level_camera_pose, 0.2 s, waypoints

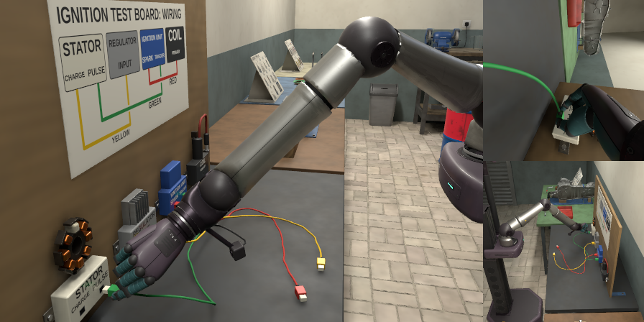R -204 444 631, -75 66 11, -19 -5 -98, 4, tips 15 33 124, 16 61 126, 6 45 63, -10 43 56, -22 42 50. Base. Camera 515, 0 32 95, 100 0 0
R449611408425566511481495402004t500500500i500500500m500500500r500500500l500500500 B500500500

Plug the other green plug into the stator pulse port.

R449611408425566511481495402000t502510497i501491497r500500501
